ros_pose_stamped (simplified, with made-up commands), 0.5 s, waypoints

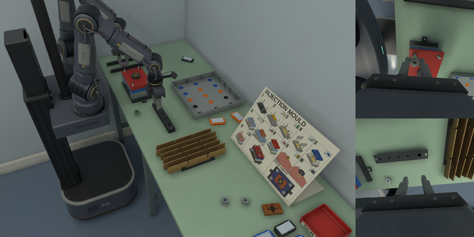R 354 -346 156, 0 0 -100, 0 -100 0, 36. L 312 73 152, 0 0 -100, 100 2 0, 27. Base. Camera 3 -1388 1058, 30 68 -67, 92 -40 0
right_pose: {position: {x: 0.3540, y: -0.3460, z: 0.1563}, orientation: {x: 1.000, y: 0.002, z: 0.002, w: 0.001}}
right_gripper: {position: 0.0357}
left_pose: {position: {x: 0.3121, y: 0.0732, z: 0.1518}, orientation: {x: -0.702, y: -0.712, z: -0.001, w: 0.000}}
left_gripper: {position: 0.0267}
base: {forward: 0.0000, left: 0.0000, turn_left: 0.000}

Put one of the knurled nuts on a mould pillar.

right_pose: {position: {x: 0.3537, y: -0.3460, z: 0.1563}, orientation: {x: 1.000, y: 0.002, z: 0.002, w: 0.001}}
left_pose: {position: {x: 0.3110, y: 0.0725, z: 0.1416}, orientation: {x: -0.702, y: -0.712, z: -0.001, w: 0.000}}
left_gripper: {position: 0.0002}
base: {forward: 0.0001, left: 0.0000, turn_left: 0.000}
